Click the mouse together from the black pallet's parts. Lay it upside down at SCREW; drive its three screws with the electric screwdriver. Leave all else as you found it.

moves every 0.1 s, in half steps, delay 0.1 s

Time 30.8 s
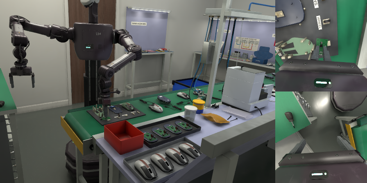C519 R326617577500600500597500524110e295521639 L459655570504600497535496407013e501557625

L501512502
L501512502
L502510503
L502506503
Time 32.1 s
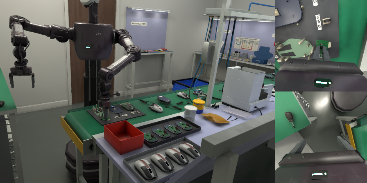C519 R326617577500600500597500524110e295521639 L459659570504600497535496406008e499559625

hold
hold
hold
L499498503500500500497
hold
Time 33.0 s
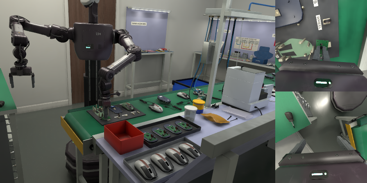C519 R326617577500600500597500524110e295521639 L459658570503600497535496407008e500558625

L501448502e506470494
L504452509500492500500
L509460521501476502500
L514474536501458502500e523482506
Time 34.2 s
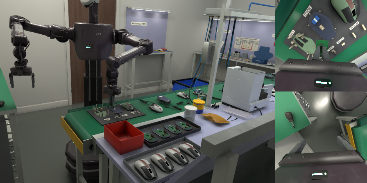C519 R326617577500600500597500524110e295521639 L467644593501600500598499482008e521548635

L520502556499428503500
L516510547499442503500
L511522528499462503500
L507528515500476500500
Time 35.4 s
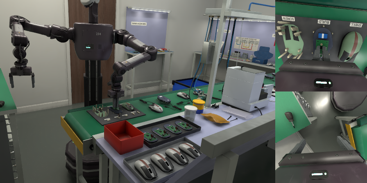C519 R326617577500600500597500524110e295522639 L471655606498600499581502558008e529561647

L501498502500500500500
L501498502
hold
hold
L501500502
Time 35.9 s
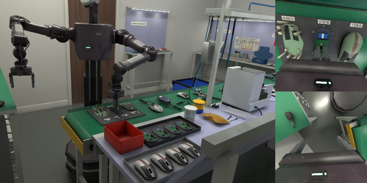C519 R326617577500600500597500524110e295522639 L471655606498600499581502559008e529561647

L501502502
L501504502501500502500
L501504502
L501504502
L501506502
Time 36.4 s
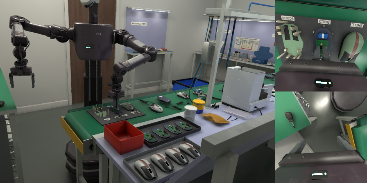C519 R326617577500600500597500524110e295522639 L471656606498600500581502559008e529562647

hold
L502502503
hold
hold
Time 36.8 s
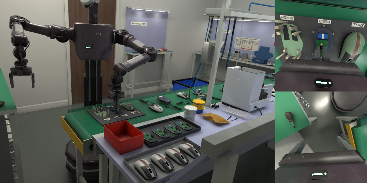C519 R326617577500600500597500524110e295522639 L471657606498600500581502559008e529562647

hold
L501502502
L501506502
L499510503
L500516504
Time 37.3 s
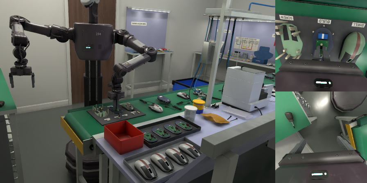C519 R326617577500600500597500524110e295522639 L471657606498600499581502559008e529562647

L502522503
L502526503
hold
hold
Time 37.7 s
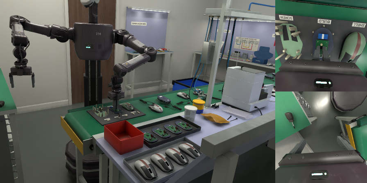C519 R326617578500600500597500524110e295522639 L471657606498600499581502559008e528562647

L502522503
L502516503
L502508503
L502500503
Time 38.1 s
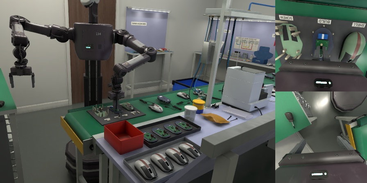C519 R326617577500600500597500524110e295522639 L471657606498600500581502559008e528563647

L502496503
L502492503
L499492503
L499494503
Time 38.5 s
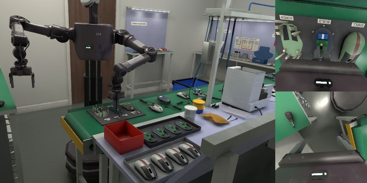C519 R326617577500600500597500524110e295522639 L471657606498600500581502559008e529562648

hold
hold
L501502502
L501504502
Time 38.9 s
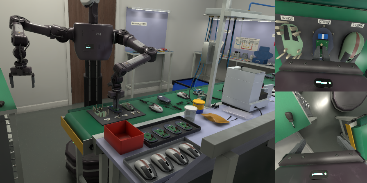C519 R326617577500600500597500524110e295522639 L471656606498600500581502559008e529562647

L502504503
L502502503500500500507
L501502502
hold
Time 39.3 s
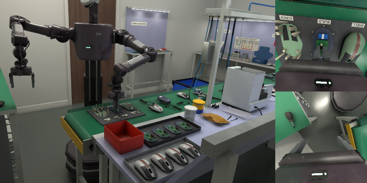C519 R326617577500600500597500524110e295522639 L471657606498600500581502559008e529562648

hold
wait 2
L502498503
L502490503
L501480502498504501500
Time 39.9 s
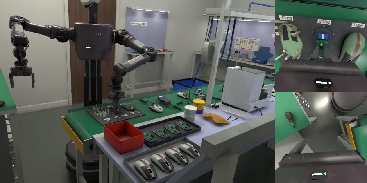C519 R326617577500600500597500524110e295522639 L471657606498600500581502559015e528563647

L502472496498516501500
L503472491500534500500
L507482481502560499500
L508494476500580500500e488480477
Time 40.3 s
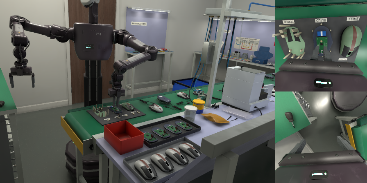C519 R326617577500600500597500524110e295522639 L472652604498600500591502542015e529560647

L510498472500590500500e486476475
L512498471499594498500e486476475
L510498472499596498500e485480476
L510498472500594500500e482482476
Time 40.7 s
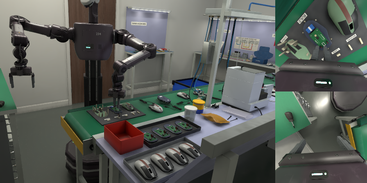C519 R326617577500600500597500524110e295522639 L474651598499600501597502475015e527555642

L510498472500594500500e483480478
L510500472498594501500e484480479
L510500472498594501500e480482477
L512498471497594499500e481478479
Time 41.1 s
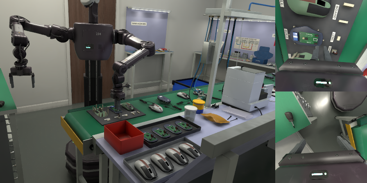C519 R326617577500600500597500524110e295522639 L476651591499600502557502418015e524551638

L509498470497594499500e479478478
L510498472500596500500e476480477
L510498472500596500500e478480481
L510498472498594501500e477478479
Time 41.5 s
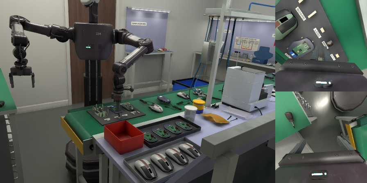C519 R326617577500600500597500524110e295521639 L478651584501600501489501401015e520546633

L510500472498592501500
L510498472498588501500
L508498478498570501500
L506498487500548500500
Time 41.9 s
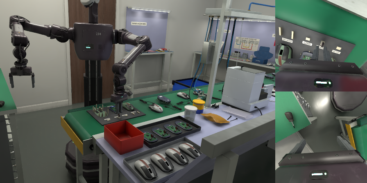C519 R326617577500600500597500524110e295522639 L480651577500600500430500429015e515541630

L504498495500524500500
hold
hold
hold
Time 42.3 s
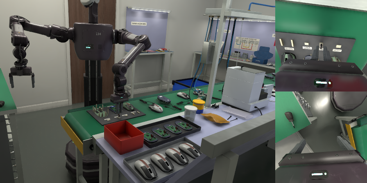C519 R326617577500600500597500524110e295522639 L481651576500600500419500441015e514540629

hold
L499500503
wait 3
L500502504
L500506504498502501500
L502512503
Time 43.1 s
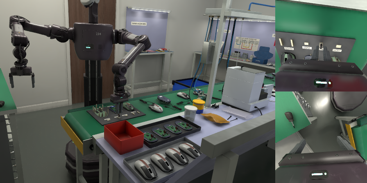C519 R326617577500600500597500524110e295522639 L480652576500600500419500441015e514540629

L501514502
L501516502
L501518502
L501514502
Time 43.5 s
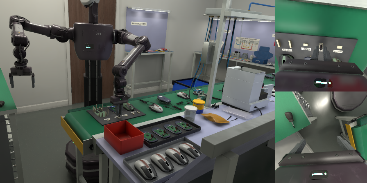C519 R326617577500600500597500524110e295522639 L480655576500600500419500441015e513542628

L499508503
hold
hold
L501498502500500500485
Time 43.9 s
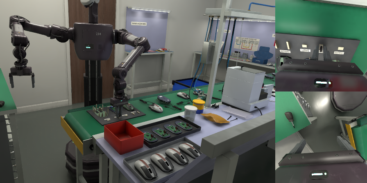C519 R326617577500600500597500524110e295522639 L480657576500600500419500441015e512544628

hold
hold
hold
hold
hold
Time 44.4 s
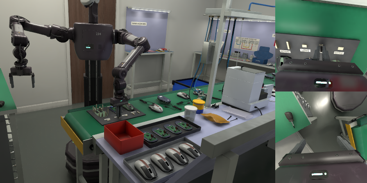C519 R326617577500600500597500524110e295522639 L480657576500600500419500442008e512544628

hold
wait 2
L502496503
L502492503
L502482506
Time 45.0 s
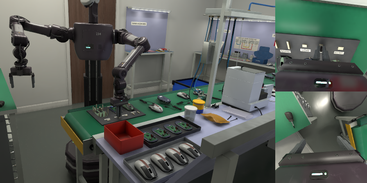C519 R326617577500600500597500524110e295522639 L480657576500600500419500441007e512544628

L498476516
L495478537
L494486556e524484515
L491492568
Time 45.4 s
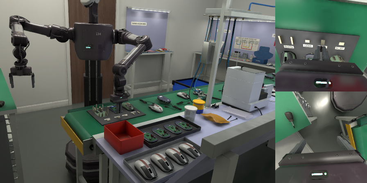C519 R326617577500600500597500524110e295522639 L479653581500600500419500441007e516541630

L490498573
L489502571
L492504562
L496506541
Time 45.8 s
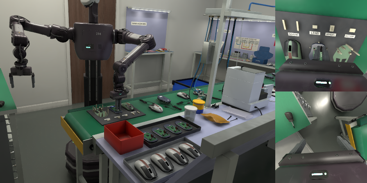C519 R326617577500600500597500524110e295522639 L477652596500600500419500441007e522539635

L498506523
hold
L500500504
hold
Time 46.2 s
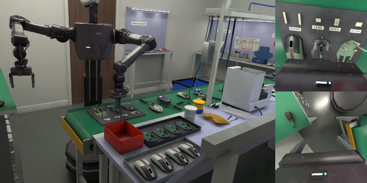C519 R326617577500600500597500524110e295522639 L476653600500600500419500441007e524540637

hold
L501500502
hold
L499502503500502500500
L499504503
L501504502
L504504502
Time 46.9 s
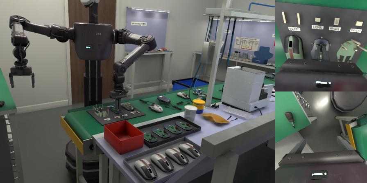C519 R326617577500600500597500524110e295522639 L476654600500600500418500442007e524541636

L502504503
hold
hold
L501504502
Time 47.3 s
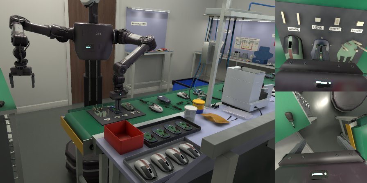C519 R326617577500600500597500524110e295522639 L476655600500600500418500442007e524541636

L501508502
L501512502
L501518502
L501522502
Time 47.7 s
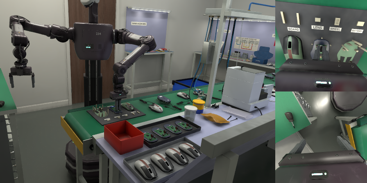C519 R326617577500600500597500524110e295521639 L476655600500600500418500442007e523541636

L501524502
hold
L502520503
L502512503
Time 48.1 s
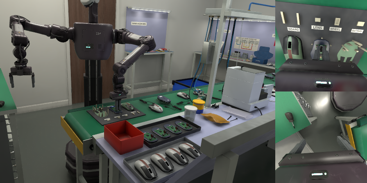C519 R326617578500600500597500524110e295521639 L476656600501600500418500442007e523542636

L502504503e499494498
L502498503
L501492502
hold
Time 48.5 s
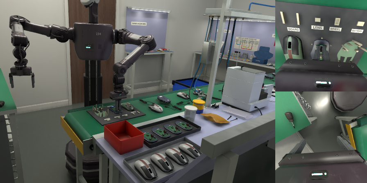C519 R326617577500600500597500524110e295522639 L476655600500600500418500442007e523540636

hold
hold
hold
hold
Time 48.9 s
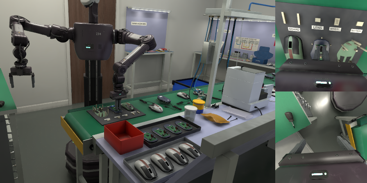C519 R326617577500600500597500524110e295522639 L476655600500600500418500442007e523540636

L499502503
hold
L502502503500500500510
L502502503500500500507
hold
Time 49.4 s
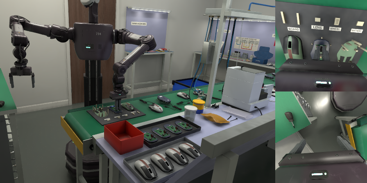C519 R326617577500600500597500524110e295522639 L476655600500600500418500442007e523540636

hold
hold
hold
L501496502
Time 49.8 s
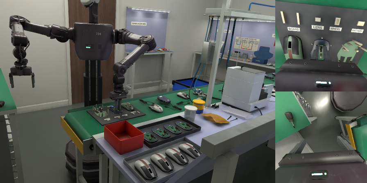C519 R326617577500600500597500524110e295522639 L476655601500600500418500442014e523540636

L501488502
L501478502
L503466505
L510456512500500500540
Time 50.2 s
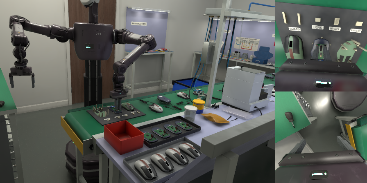C519 R326617577500600500597500524110e295522639 L476652600500600500418500442014e525538637

L526464533498500501540
L544480557500500500540
L558492575500500500540e557508570
L563500579500498500540e558514582
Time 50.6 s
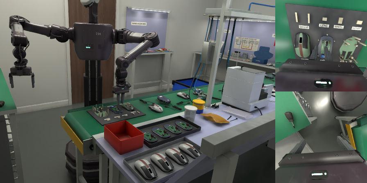C519 R326617577500600500597500524110e295522639 L481646607500600500418500442027e531535644

L556510571500498500540e547516577
L543518556500500500537e531526566
L525522531
L510522512
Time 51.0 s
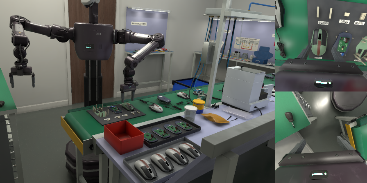C519 R326617577500600500597500524110e295522639 L493648622500600499419500442081e542539662

L501512502
hold
L501500502
hold
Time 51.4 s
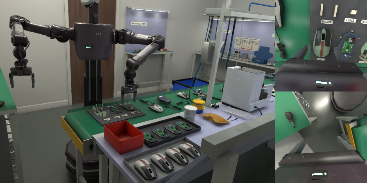C519 R326617577500600500597500524110e295522639 L494651623500600500419500442091e542541663

hold
L501506502
L500512500
L501520502
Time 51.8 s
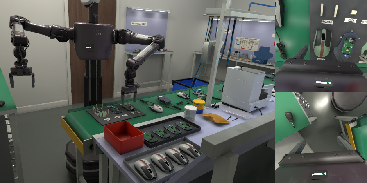C519 R326617577500600500597500524110e295522639 L494651623500600500419500442091e542541663

L501524502
L499528503
L501526502
L500520504
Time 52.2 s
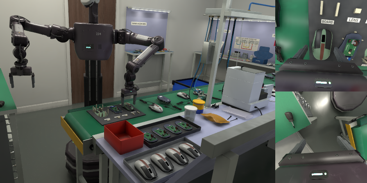C519 R326617577500600500597500524110e295522639 L494656623500600500419500442091e541543661

L501510502
L501504502
hold
hold
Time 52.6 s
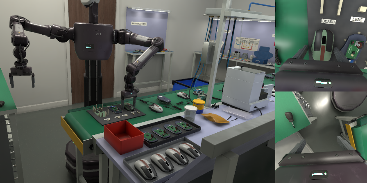C519 R326617577500600500597500524110e295522639 L494660623500600500419500442091e541545660

L501498502500500500494
hold
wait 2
L499500503500500500494
hold
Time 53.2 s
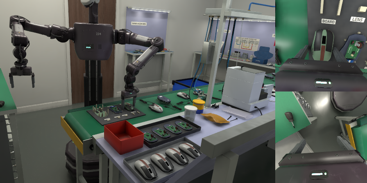C519 R326617577500600500597500524110e295522639 L494659623500600500419500442085e541545660

L501500502500500500494
hold
L501498502500500500494
hold
